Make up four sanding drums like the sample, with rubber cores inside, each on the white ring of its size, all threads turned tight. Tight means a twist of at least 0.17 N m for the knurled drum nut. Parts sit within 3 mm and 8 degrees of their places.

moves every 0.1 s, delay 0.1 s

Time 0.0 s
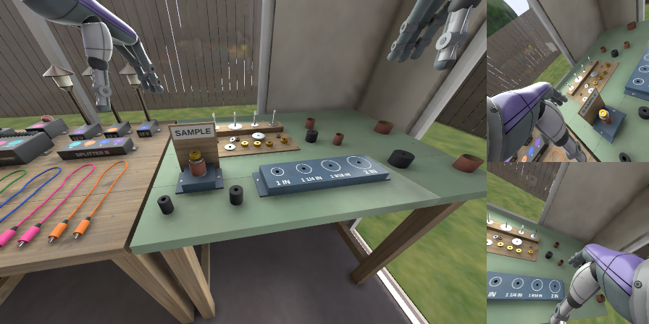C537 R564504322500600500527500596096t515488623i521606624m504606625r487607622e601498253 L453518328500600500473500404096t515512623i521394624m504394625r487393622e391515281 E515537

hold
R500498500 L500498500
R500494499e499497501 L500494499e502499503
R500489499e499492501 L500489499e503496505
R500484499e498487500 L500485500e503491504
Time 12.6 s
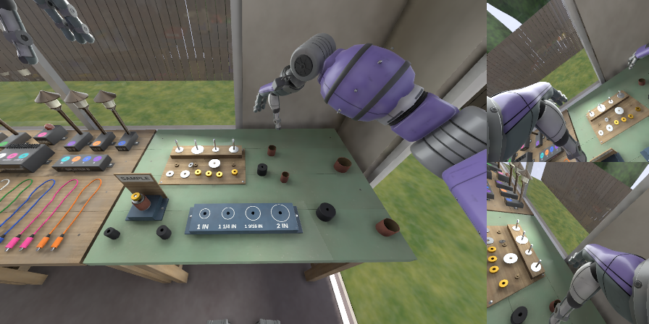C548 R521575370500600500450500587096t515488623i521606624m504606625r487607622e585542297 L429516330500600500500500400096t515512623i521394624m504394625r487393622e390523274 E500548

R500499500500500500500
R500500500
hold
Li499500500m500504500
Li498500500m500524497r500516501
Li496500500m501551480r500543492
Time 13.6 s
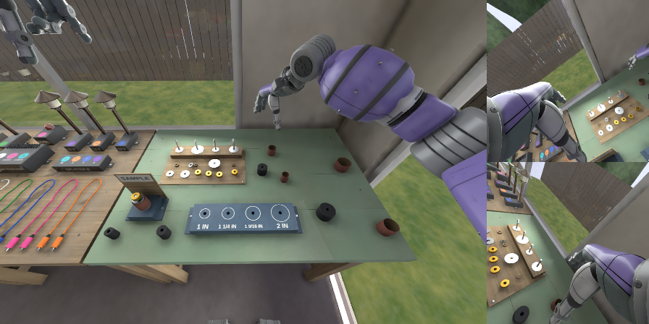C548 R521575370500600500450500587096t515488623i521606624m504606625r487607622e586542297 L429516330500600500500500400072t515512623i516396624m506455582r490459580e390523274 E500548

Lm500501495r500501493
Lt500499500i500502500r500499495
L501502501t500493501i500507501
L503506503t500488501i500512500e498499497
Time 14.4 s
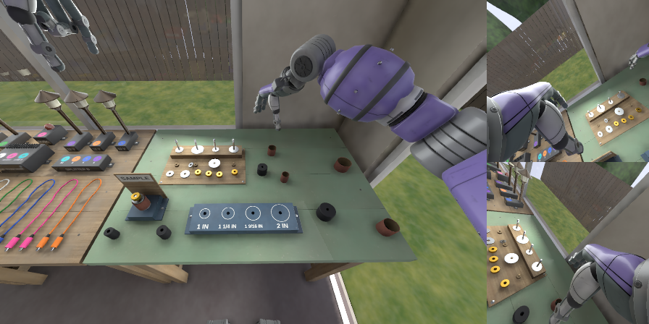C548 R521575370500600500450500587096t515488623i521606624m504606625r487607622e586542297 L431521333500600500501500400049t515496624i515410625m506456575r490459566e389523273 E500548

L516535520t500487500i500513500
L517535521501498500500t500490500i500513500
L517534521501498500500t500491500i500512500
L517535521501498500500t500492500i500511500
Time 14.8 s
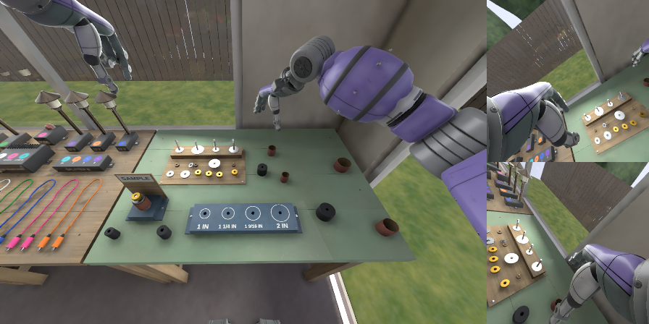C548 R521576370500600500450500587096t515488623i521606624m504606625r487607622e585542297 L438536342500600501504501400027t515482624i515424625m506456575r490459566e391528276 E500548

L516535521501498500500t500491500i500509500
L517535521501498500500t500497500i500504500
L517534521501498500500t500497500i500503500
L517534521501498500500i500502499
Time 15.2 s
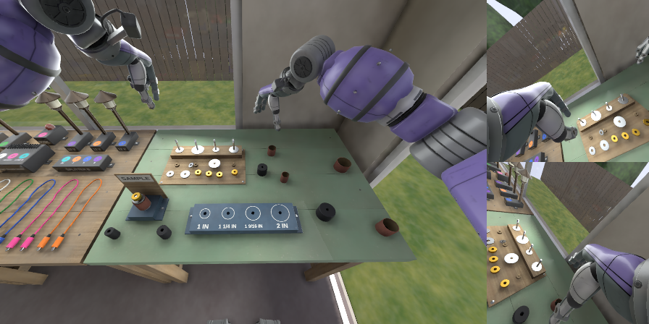C548 R521576370500600500450500587096t515488623i521606624m504606625r487607622e585542297 L446553353500600502507502400012t515473624i516435625m506456575r490459566e397537282 E500548

L517535521501498500500t500494498i500507498m500500498r500500499
L517536521501498500500t500498500i500501500m500500499r500501500
L517536522501498500500t500497499i500502500
L517535521501498500500t501494499i501505499m500500498r500500498
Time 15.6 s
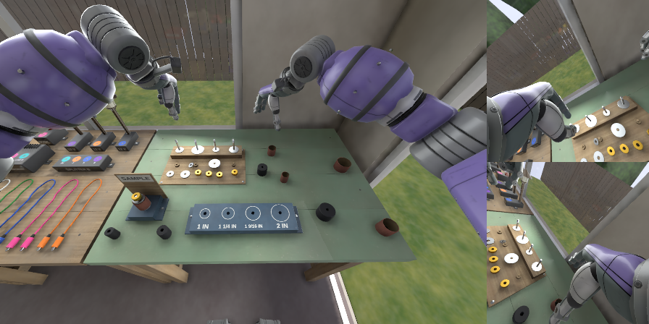C548 R521576370500600500450500587096t515488623i521606624m504606625r487607622e585542297 L454568362499600502510502401007t515469624i516439625m506456573r490460566e404544288 E500548

L517535521501498500500t500501500i500498500m500500501r500499500
L516534521502498500500t500498500i500501500m500500501
L516535521502498500500t499504501i499495501m500500502r500500502
L517536521501498500500
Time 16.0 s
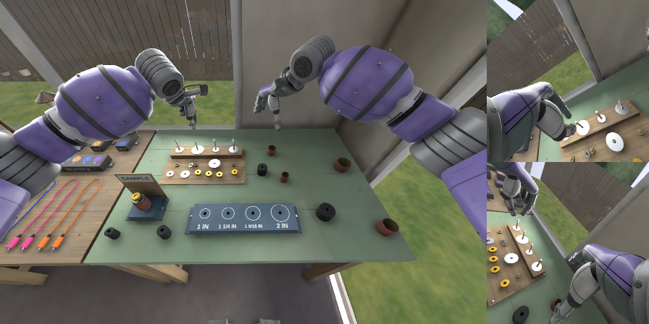C548 R521576370500600500450500587096t515488623i521606624m504606625r487607622e585542297 L460582370499600503513503401005t516467623i516439624m506456574r490459565e411549291 E500548

L517534521501498500500e524511510
L514530518501498500500e522509509
L512525515501498500500e520508507
L510520512
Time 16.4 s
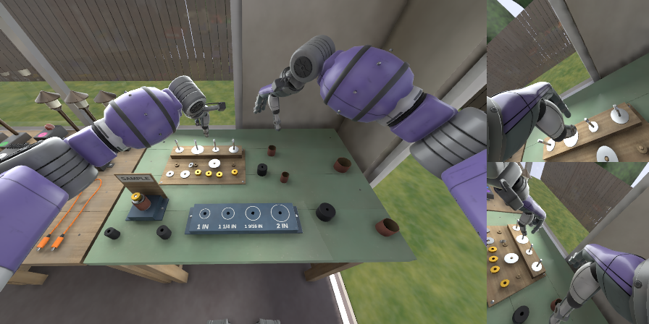C548 R521576370500600500450500587096t515488623i521606624m504606625r487607622e585542297 L467596379499600504515504401008t515470624i516437625m506456574r490460566e421554296 E500548

L507514509501499500500
L504509505
L502504502
L500501501
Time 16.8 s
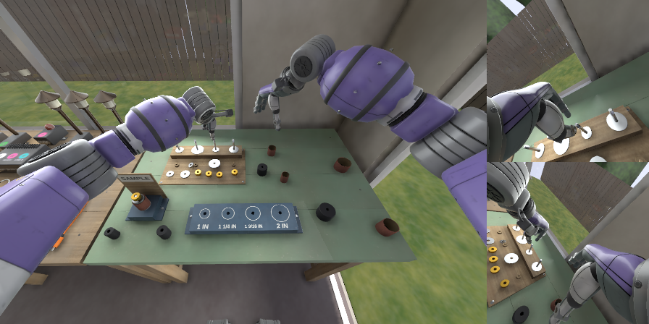C548 R521575370500600500450500587096t515488623i521606624m504606625r487607622e585542297 L470603383499600504517505402009t515470624i516437625m506456574r490460566e427557297 E500548

hold
hold
L500505500
L499510500
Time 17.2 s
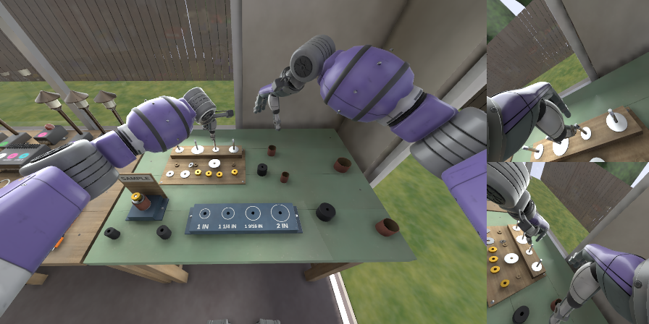C548 R521575370500600500450500587096t515488623i521606624m504606625r487607622e585542297 L471603383499600505517505402009t515470624i516437625m506456574r490460566e427557297 E500548

L500513499
L500513500
L500512500
L500510500t500498500i500501500
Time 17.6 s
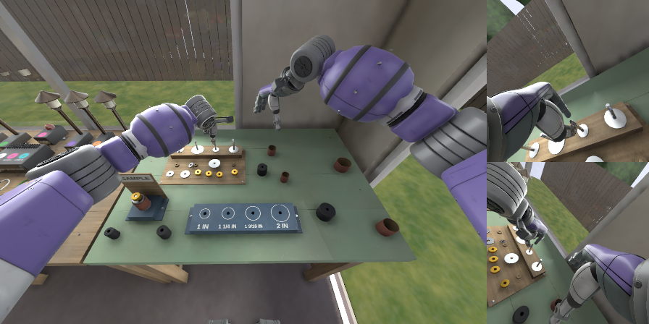C548 R521575370500600500450500587096t515488623i521606624m504606625r487607622e585542297 L470610383499600505517505402009t515470624i516437625m506456574r490460566e428560296 E500548

L500506500t500496500i500503500
L500503500t500496500
L500502500t500496500i500503500
Lt500496500i500503500
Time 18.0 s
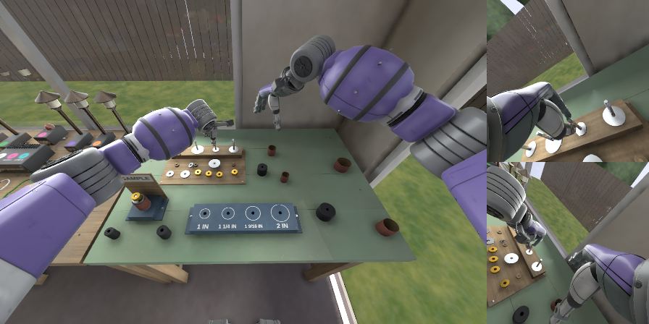C548 R521575370500600500450500587096t515488623i521606624m504606625r487607622e586542297 L470612383499600505517505402003t515466624i516440625m506456574r490460566e429560296 E500548

Li500503500
Lt500496500i500503500
Lt500496500i500504500
Lt500501500
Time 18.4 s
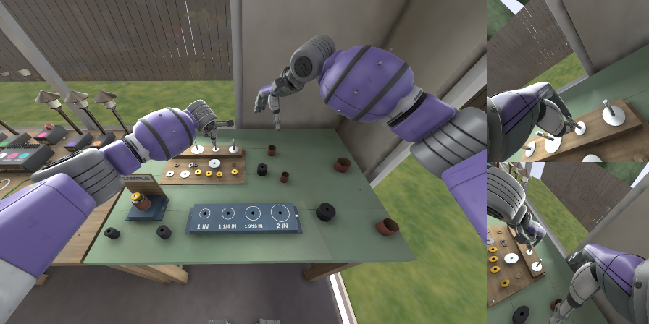C548 R521575370500600500450500587096t515488623i521606624m504606625r487607622e585542297 L470612383499600505517505402000t515462625i516442625m506456574r490460566e429560296 E500548

Lt500498499i500502499r500500499
Ri499500500m500493500r500498500 Lt501493498i501505498m500500497r500500497
Ri497500500m500467494r500480501 Lt501492497
Ri495500500m501444473r501448487 Lt501492498m500500497r500500497
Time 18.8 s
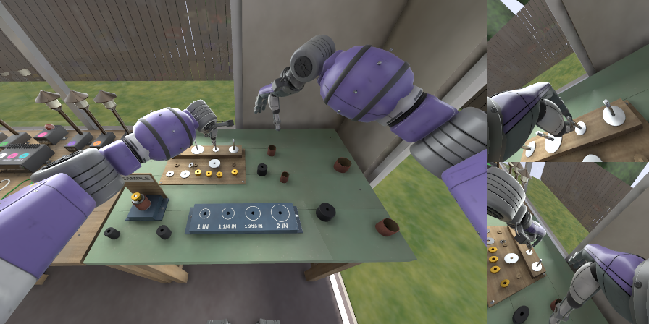C548 R521575370500600500450500587096t515488623i520606624m504595625r487601622e586542297 L470612383499600505517505402000t515462624i516444625m506456572r490460564e429560296 E500548

Ri495500500m502449457r502438457 Li501505498m500500497r500500497
Rm502472460r502458447 Lt500494498i501506498m500500497r500500497
Rm501492478r502486461 Lm500500497r500500497
Rm501497492r501498486
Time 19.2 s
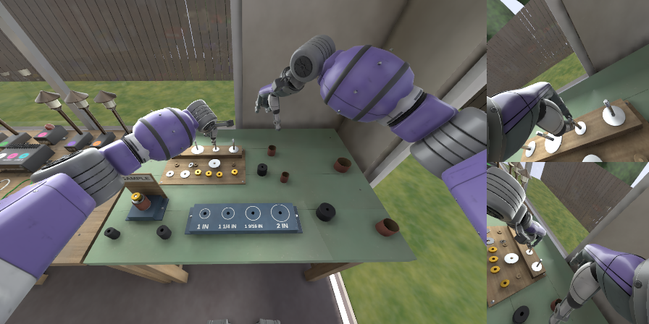C548 R521575370500600500450500587072t515488623i515605624m506544582r489540576e585542297 L470612383499600505517505402000t515461624i516443625m506456569r490460561e429560296 E500548

Rm500500495r500500494 Lm500500497r500499498
Rt500501501i500494502m500500496r500500497
Rt500507502i500487502 L501497500
R499501501t500512501i500484501 L500493500m500500498r500499499
